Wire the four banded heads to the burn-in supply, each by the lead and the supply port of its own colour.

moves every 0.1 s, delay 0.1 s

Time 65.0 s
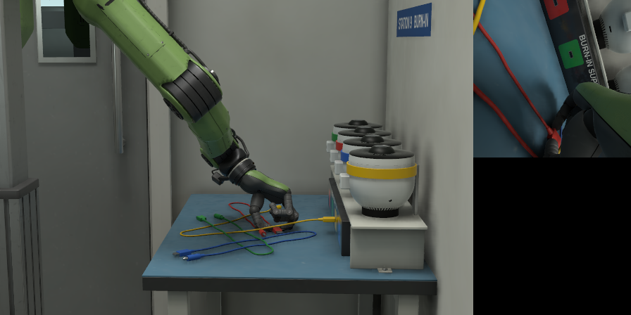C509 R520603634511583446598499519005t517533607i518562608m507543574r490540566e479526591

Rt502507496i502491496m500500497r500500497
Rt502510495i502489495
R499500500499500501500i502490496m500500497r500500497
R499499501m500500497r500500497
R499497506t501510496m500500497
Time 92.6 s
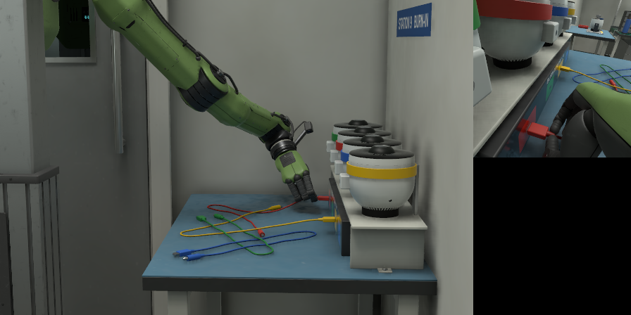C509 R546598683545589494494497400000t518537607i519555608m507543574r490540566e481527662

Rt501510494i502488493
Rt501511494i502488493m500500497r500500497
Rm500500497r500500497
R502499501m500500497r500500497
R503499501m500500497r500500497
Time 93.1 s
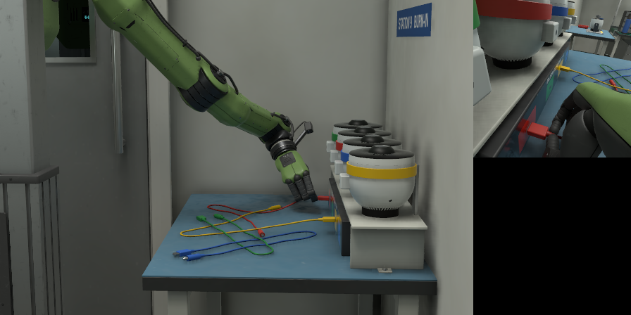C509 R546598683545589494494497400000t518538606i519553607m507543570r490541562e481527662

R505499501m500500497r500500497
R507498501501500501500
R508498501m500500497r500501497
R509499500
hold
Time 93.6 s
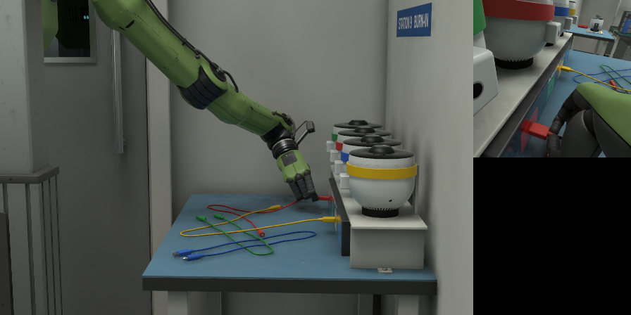C509 R546598683544590494494497400000t517538606i519553608m507544565r490541557e481526664

Rm500501498r500501499
R508498501
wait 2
R508499501
R508500501
R509500500
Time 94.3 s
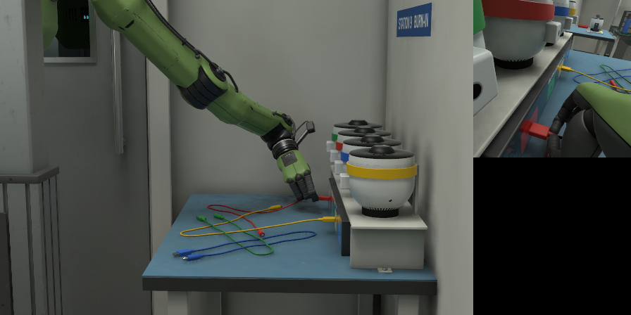C509 R546598683544590495494497400000t517538605i519553608m507545563r490542556e481526664

hold
hold
R509499501
hold
hold
R506499501
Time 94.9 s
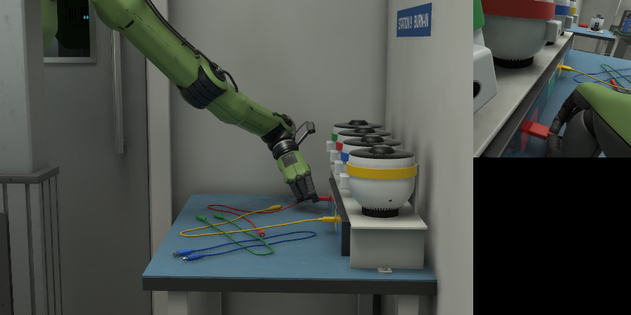C509 R546598683544590495494497400000t516538605i519553607m507545563r490542556e481526664

R503499501
R501499501500500500500
R499499501
hold
hold
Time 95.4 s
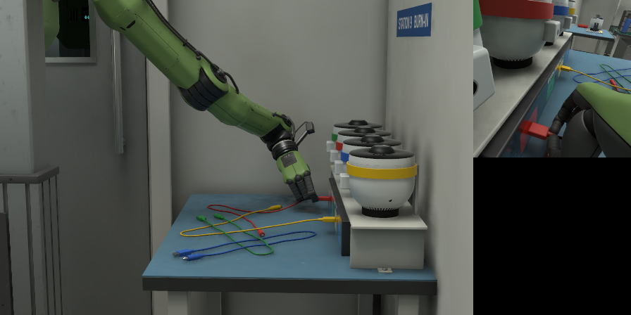C509 R546598683545589494494497400000t517538606i519553608m507545563r490542556e481527663

Rr500501500
Rt501506497i501494496m500500502r500500502
Rt501497500i500505499m499500506r500499505
Rt501491502i499512500m499499506r500496508
Rt500489502i498513500m500499508r500498507
R499499500500500500500t500491502r500499505
Rt500497499i499503500m500500504
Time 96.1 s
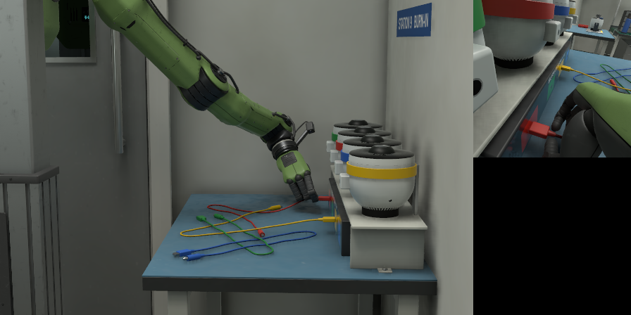C509 R546598684545589495494497400008t517531607i518563607m506543570r490540563e481527663

Rt500500499
hold
R499498500m500500501
R498494500499500499500
R494490501498500499500
R490488501497500499500
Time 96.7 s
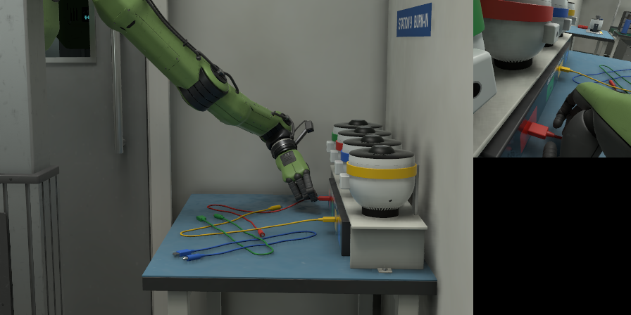C509 R546597684545589494494496400012t517528607i517566608m506543574r490540566e481527662

R484486501497500498500
R481484501497500498500
R487490501
R496496500
R500500500500500500500
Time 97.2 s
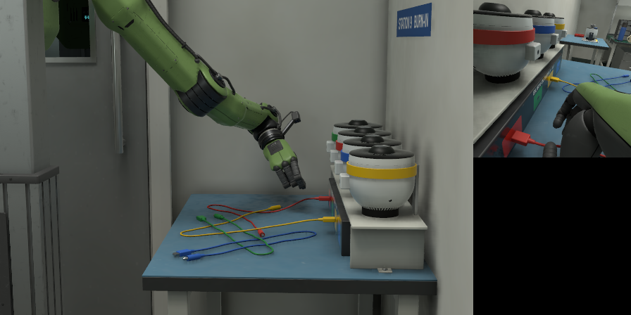C509 R539590684548587490494492401012t517528607i517566608m506543574r490540566e480529656

R500500500
hold
R499499500500499500500
R498499501500494500500
R495498503501487501500
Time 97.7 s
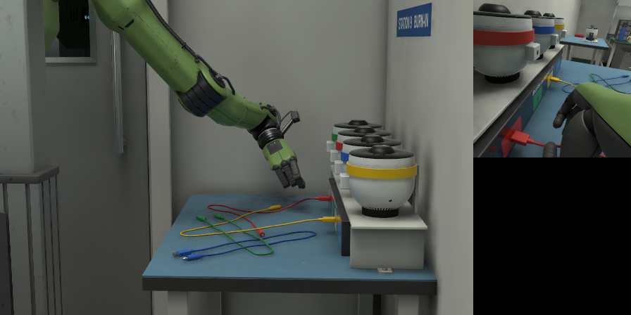C509 R539590684548587490495492400012t517528607i517566608m506543574r490540566e480530656

R490498504501480502500
R486498505501474502500
R484499504502471503500
R483501504501471503500
R482501503501471504500
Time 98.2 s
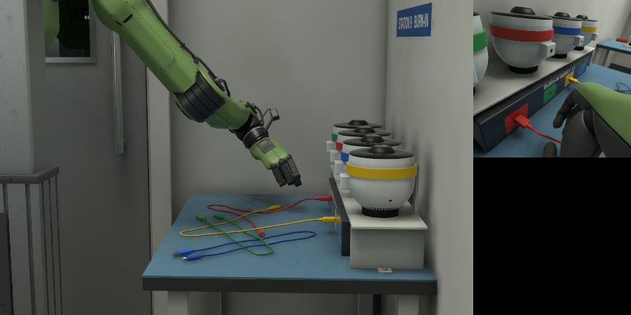C509 R533589687545589510533494406012t517528607i517566608m506543574r490540566e480531639

R481501503500471504500
R480500503500471504500
R478500502500471504500
R477500502499471504500
R476500502499471504500
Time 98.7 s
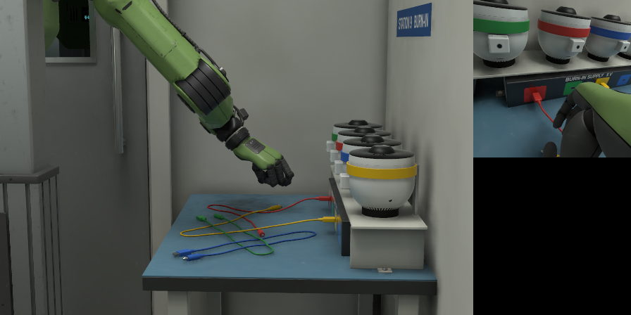C509 R522589689527591530577498436012t517528607i517566608m506543574r490540566e483525621

R476500501499471504500
R475500500498471504500
R474500500498471504500
R473500500498472504500
R475502499498475504500
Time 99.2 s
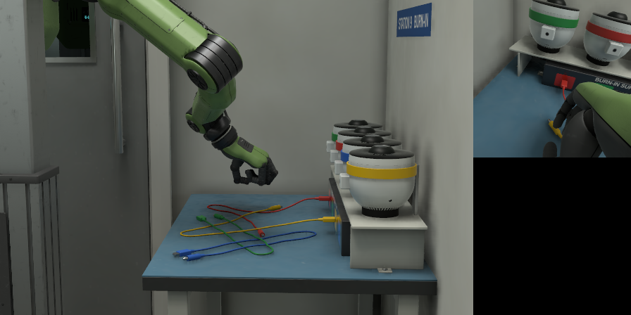C509 R508589689502594535599503486012t517528607i517566608m506543574r490540566e489512610

R478503498499478504500
R482503497499482504500
R486503497500487504500
R492503498500493502500
R497501499
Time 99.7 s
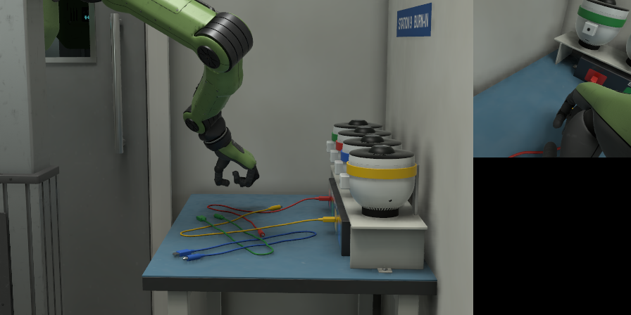C509 R496590688483594530597510523012t517528607i517566608m506543574r490540566e494503607

hold
hold
B500500499
B500500491
B500500475
R500500499 B500500457
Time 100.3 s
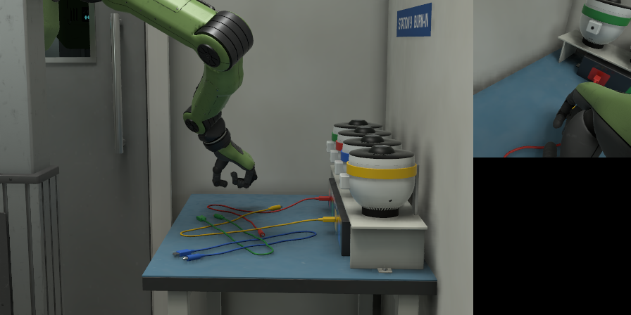C509 R496591687482594530597511524012t517528607i517566608m506543574r490540566e493503606

R500500498 B500500443
B500500435
B500500433
R500500500 B500500436
R500500500500500500500 B500500445
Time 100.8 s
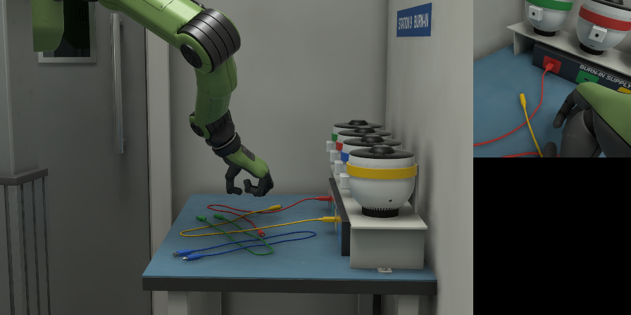C509 R506591662489594533599511503012t517528607i517566608m506543574r490540566e486502583

B500500458
R500499501 B500500476
hold
R500500502
hold
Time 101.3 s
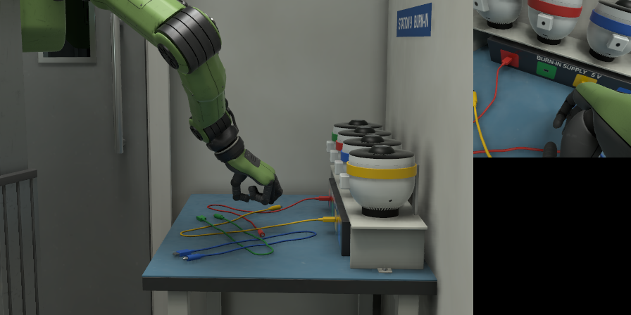C509 R509591645493594534599511490012t517528607i517566608m506543574r490540566e479502570

hold
hold
R494497504499494500500
R488494509498486500500
R479494514498478500500
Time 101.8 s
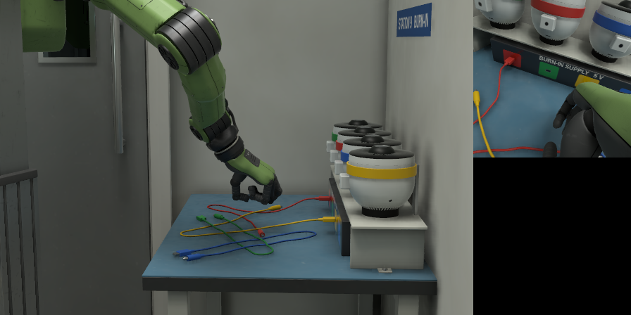C509 R508590646492594533599511494012t517528607i517566608m506543574r490540566e480502570

R471497516498473500500
R466499515499470499500
R466501512501470498500
R470505508503474498500
R474509504504479498500
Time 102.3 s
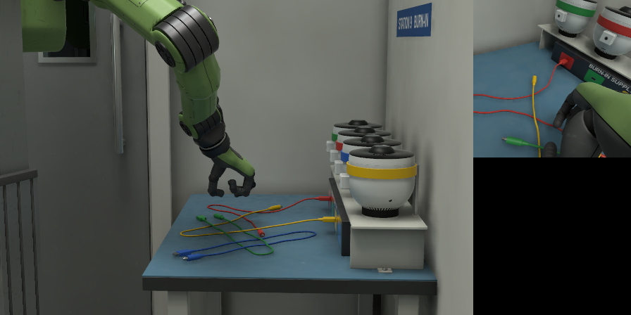C509 R493589653480595524591509541012t517528607i517566608m506543574r490540566e478502568

R481511501504485498500
R487511499504490498500
R493507499502494499500
hold
R500500500500500500500
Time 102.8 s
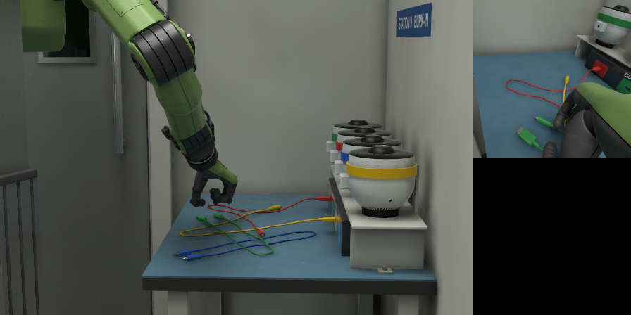C509 R483594654477594525577502563012t517528607i517566608m506543574r490540566e469508565

hold
R500501500501501500500
R498508502505504503500
R496515504509507505500
R495518504509507505500
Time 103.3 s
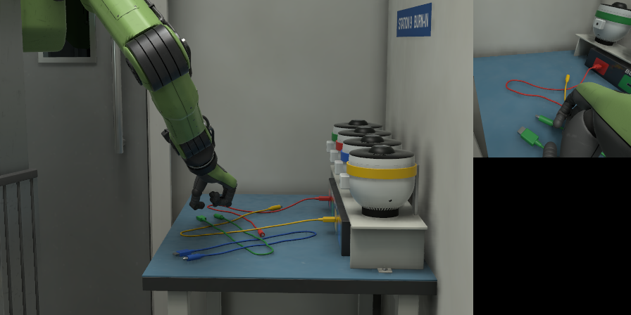C509 R483596654476592530580502560012t517528607i517566608m506543574r490540566e467509565

R495517504506506503500
R497514504503505501500
R499511503501504500500
R499507504500503500500
R498503505
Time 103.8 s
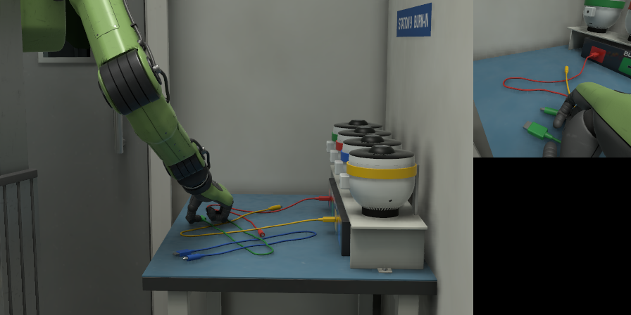C509 R481604656476589539585500553012t517528607i517566608m506543574r490540566e455520566

R497501506500502500500
R497500507
R498500505500501500500
R499501503500501500500
R499502502
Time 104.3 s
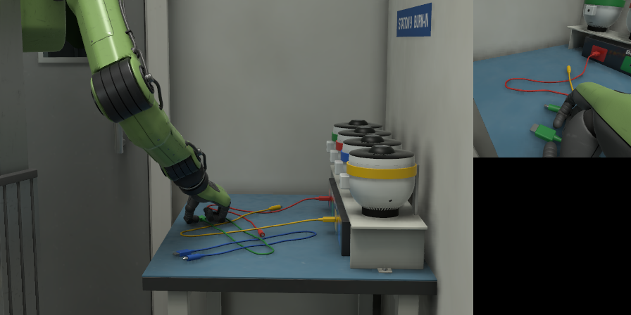C509 R480604659477589540587500550012t517528607i517566607m506543574r490540566e451523568

R499503501500501500500
hold
hold
Rt500504501i500496501
hold
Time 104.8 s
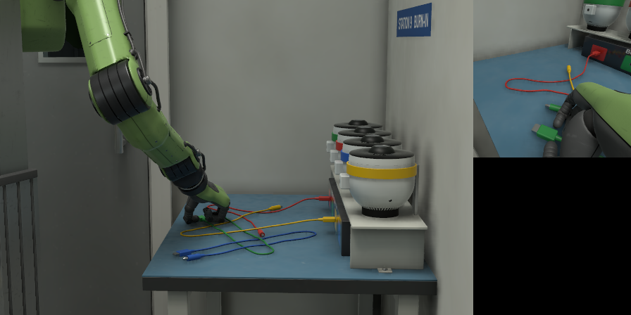C509 R480604660477588541587500549012t517528606i517566607m506543574r490540566e450524568

Ri500496501
Ri501495500
Rt500502500i501495500
Ri501495500
Rt500500499i500499499
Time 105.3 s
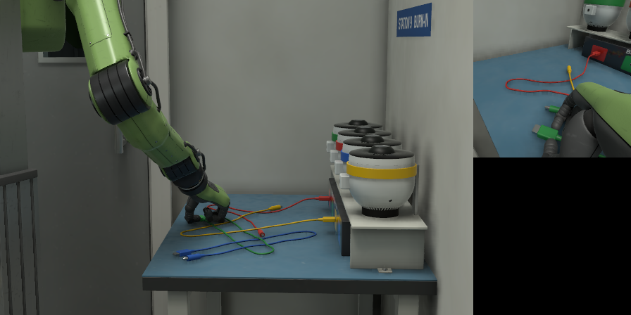C509 R480604660477588541587500549005t518532606i518560608m506543574r490540566e450524568

Rt500504497i500495497m500500497r500501498
Rt500509496i501492495r500500497
Ri501491496m500500497
R500501498t501510496i502490496m500500497r500500497
R500498499m500500497r500500497
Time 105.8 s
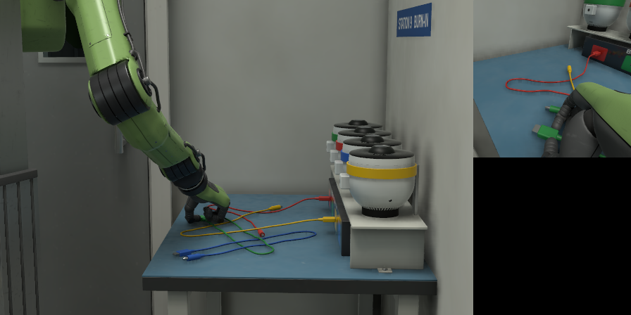C509 R480604660477588541587500549004t518533606i518560607m506543571r490540563e450524568

R500494499499499500500m500500497
R500489499500498500500t500508496i501491495m500500497r500500497
R500485499500497500500t500505498i501494497m500500497
R499482500499496499500t500504498i501495498m500500497r500501497
R500481500498496499500m500500497
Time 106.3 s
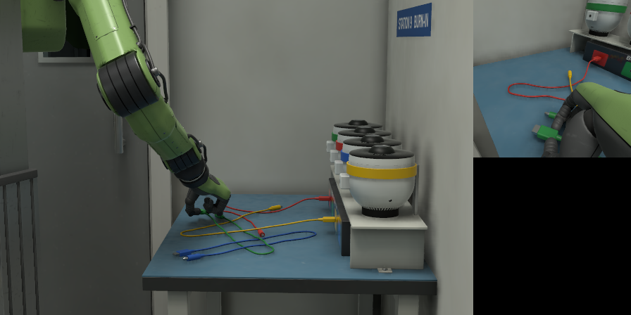C509 R480599660476589539585500552004t518533606i518560608m506543566r490540559e454521567

R500482500497496499500
R500485500497496499500m500501498r500501499
R500489500497497499500
R499493500
Rm500501499r500501499
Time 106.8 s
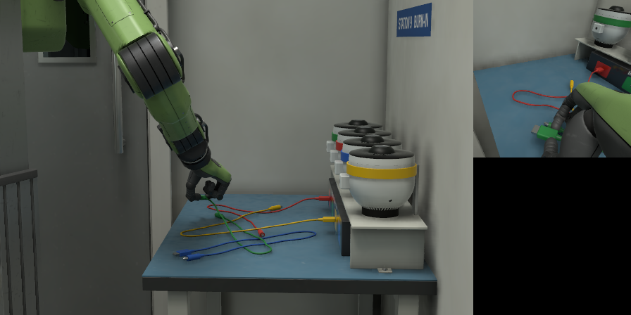C509 R480592659475591533582501558004t518533606i519560608m506544563r490542556e463513565

hold
hold
B500500505
B500500519
R500500501 B500500537
B500500547
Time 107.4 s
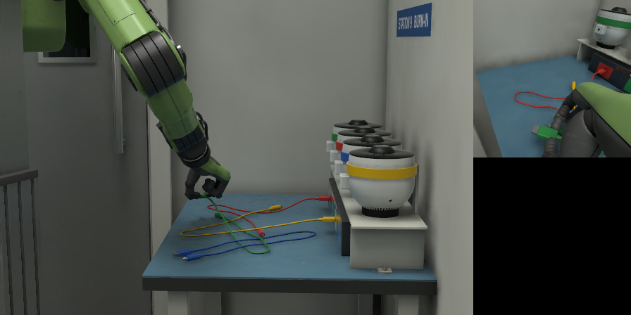C509 R479591661474591532580502559005t518533606i519560608m506545562r490543556e465512567

B500500544
B500500528
hold
hold
R500500499
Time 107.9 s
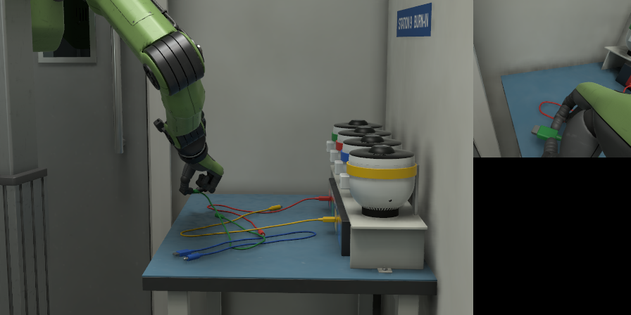C509 R474591674471591529573502569005t518533606i519560608m506545562r490543556e472512577

hold
hold
hold
hold
R510497501497506500500
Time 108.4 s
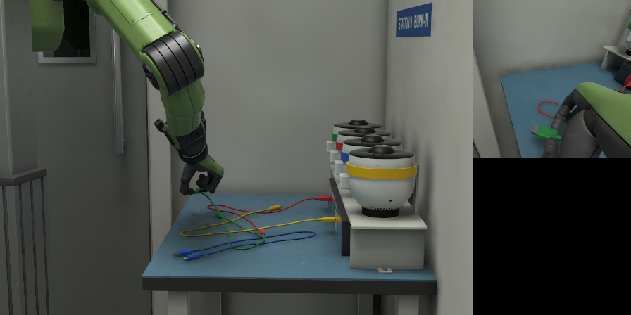C509 R474591673471591529573502568005t518533606i519560608m506545562r490543556e472512577

R521495502494512500500
R531495502493520500500
R537496500493526500500
R539497497495529500500i500494497
R538499495496530499500t501505497i501493496
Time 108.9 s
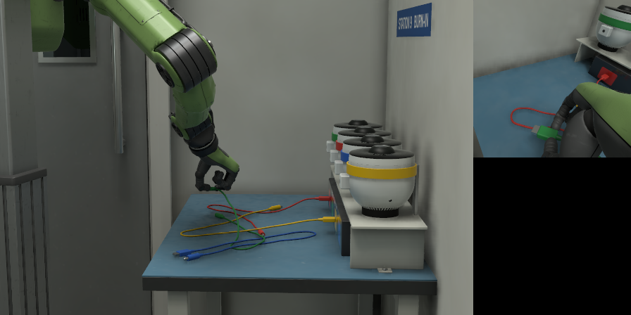C509 R487590673478594527589507546005t518533606i519560608m506545562r490543556e478511581

R536501494498530498500t500506497i501492496
R535501494499531498500t501507496i502491495
R535500493499531497500t500506497i501492496
R535499492500530497500t500507496
R533499491501529496500t500509496i502490495
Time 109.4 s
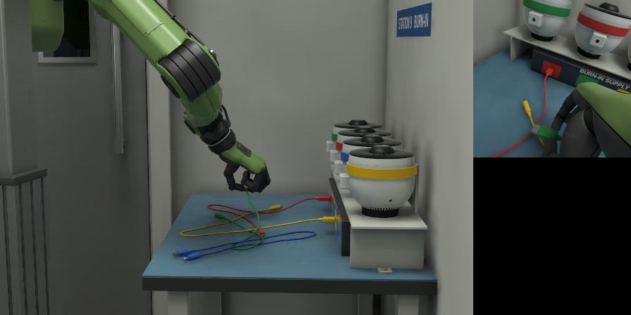C509 R507590670497595531599506491005t519533606i518560608m506545562r490543556e479517588

R532499491501530496500t500505498i501493497
R531499490501530496500t500503498i501495497
R529499490501530496500t500505498i501494497
R527499490502530495500t500503498i501495497
R525500491502529496500t500504498
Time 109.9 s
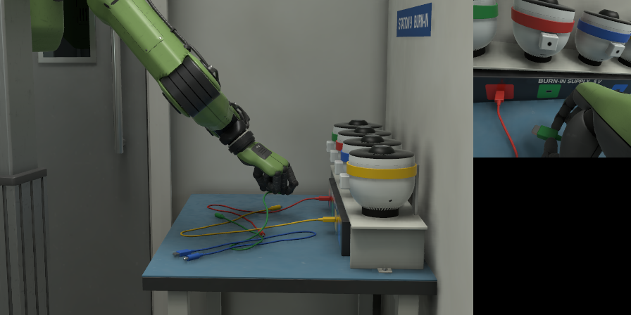C509 R525590665521594528580501439005t518533606i518560608m506545562r490543556e478524598

R522502491502529496500t500503498
R519504491502530496500t500504498i501494497
R515508492501531497500i501495497
R512511494501530498500
R510511495500526498500i501494497
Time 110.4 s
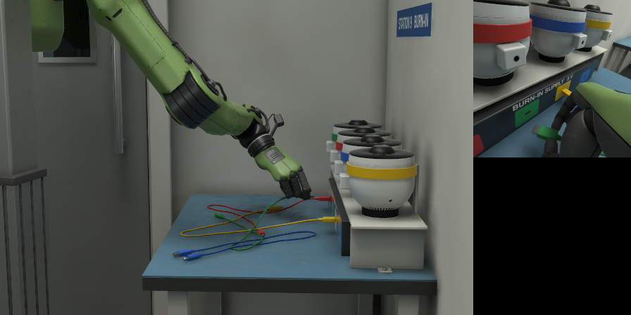C509 R536592660539591514535500406005t518533606i518560608m506545562r490543556e478531613

R509511495500522499500i501495497
R508510495500518499500t500503499
R507508496500514499500
R504503498500508499500
hold
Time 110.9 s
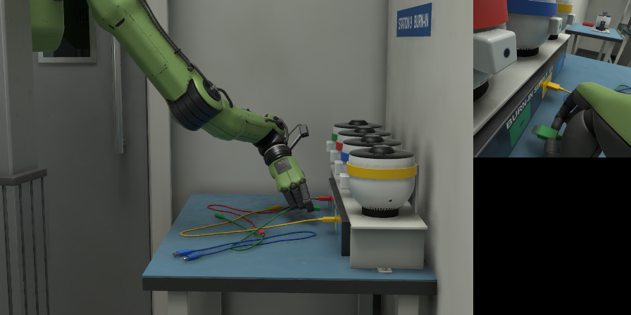C509 R541598657544590498497500400005t518533606i518560608m506545562r490543556e478534629

R500500500
hold
hold
hold
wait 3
R503499500
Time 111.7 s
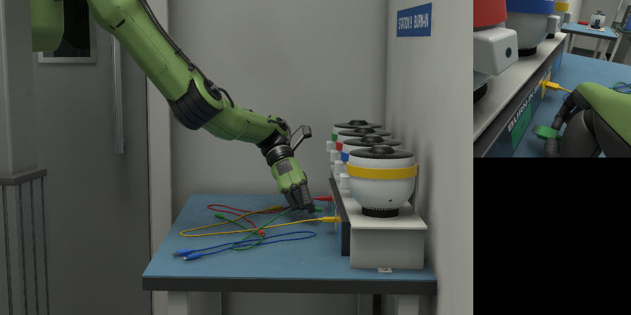C509 R542598657544590497494500400005t518533606i518560608m506545562r490543556e479534630

R506498500
R508498500
R508499500
R506499500
R505499500
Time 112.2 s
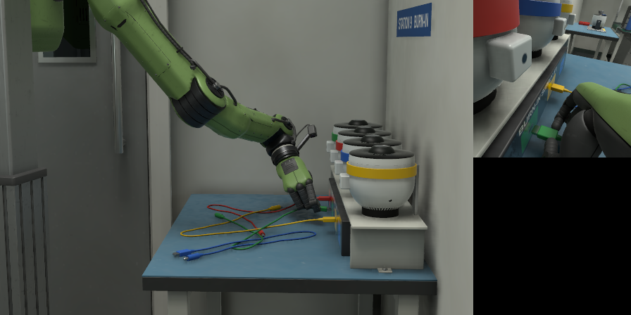C509 R545598657544590497494500400005t518533606i518560608m506545562r490543556e480533632

R504500500
R503500500
R503500500500500500500t501504498i501494497
Rt501506497i501493496
Rt501507497i501492496
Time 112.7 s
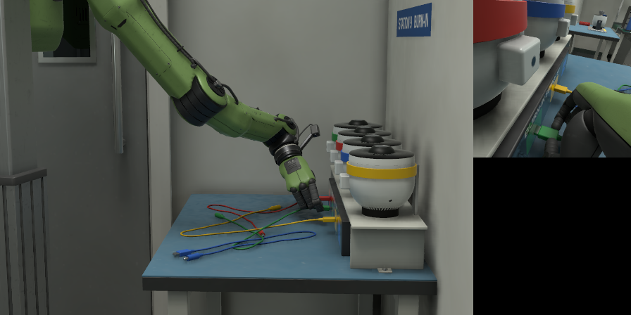C509 R546598657544590497494500400005t517533606i518560608m506545562r490543556e481532633

Rt502508496i502491495
Rt502511494i503487493m500500501r500500501
Rt503519489i504481487
Rt503523486i504477484
Rt504524486i503476483
hold
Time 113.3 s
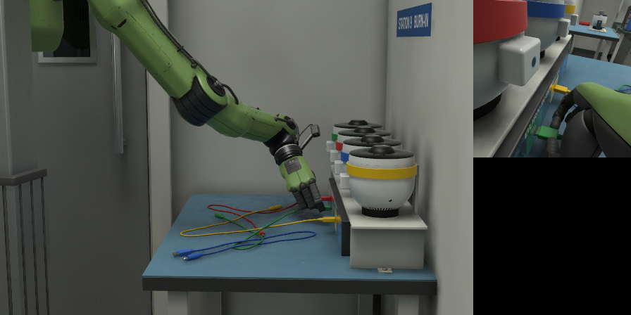C509 R547598657544590497494500400004t517533606i519560608m506545563r490543556e481532633

Rt504524485r500500499
Rt504525484
R503500500
R505500500
R506500501
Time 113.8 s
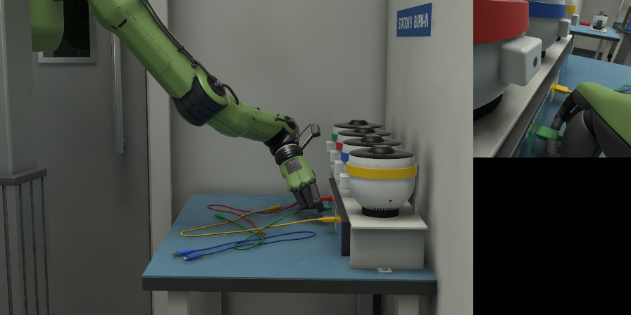C509 R547598657544590497494500400004t517533607i518559608m506545563r490543556e481532633

R508500501
R510500501500500501500
R510500501
R508500501
hold
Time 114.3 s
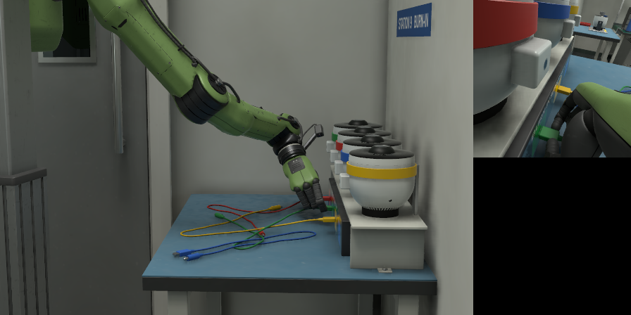C509 R548598657543590497494499400004t516534607i518560608m506545563r490543556e482531634

hold
R504500501
R502500501
R501500502
R499500502
hold
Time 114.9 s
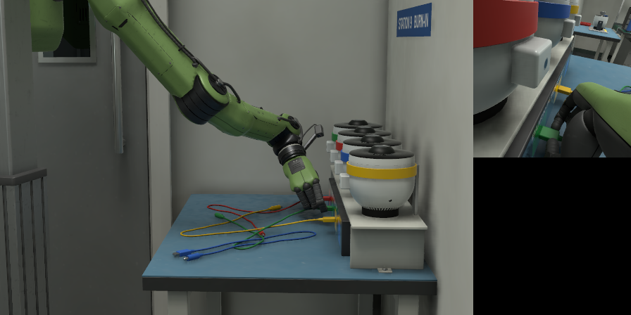C509 R548598657543590497494500400004t516534607i518560608m506545563r490543556e482531634

hold
Rt505519488i504481487
Rt501507497i501493497
Rt500499500i500501500
Rt499498500i500502500
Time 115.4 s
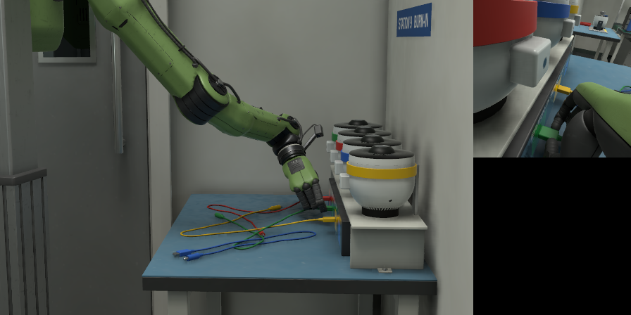C509 R548598657543590497494500400004t517533607i518560609m506545563r490543556e481531634

Rt500496500i500503500
Rt500495501i500504499
Rt500496500i499505499m500499505r500498504
Rt501498500m500500506r500497506
R499499500i500501500m500500506r500498508
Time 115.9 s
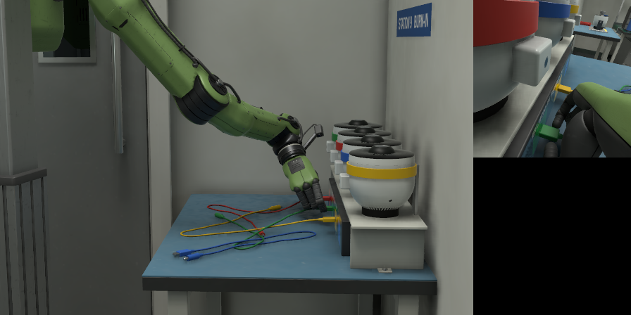C509 R548598657543590497494500400013t516528607i518566608m506544566r490541558e481531634

R498497500m500500506
R497494499499500499500i500499500m500499505r500500504
R495490500499500499500
R491488501498500499500r500500502
R485485501498500499500m500500501
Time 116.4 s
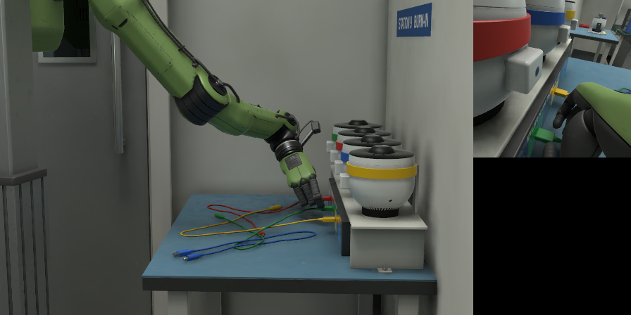C509 R546595658544590496494499400013t517528607i517566608m506544573r490540565e481531633

R481485500498500498500
R487489500
R495496500
hold
hold
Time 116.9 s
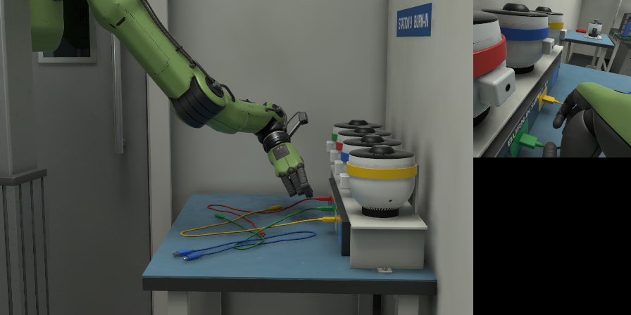C509 R541590657546589494494496400012t517528607i517566608m506544574r490540566e480532628

hold
R498500503501493501500
R496500506502486501500
R494500509503478501500
R492500512504472501500
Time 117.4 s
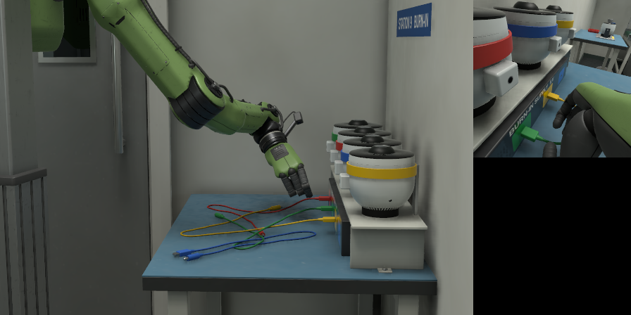C509 R540590660545589502508498400012t517528607i517566608m506544574r490540566e479532624

R490499513504468501500
R490498513503468501500
R491497513502468501500
R492496513501468500500
R492495512500468499500
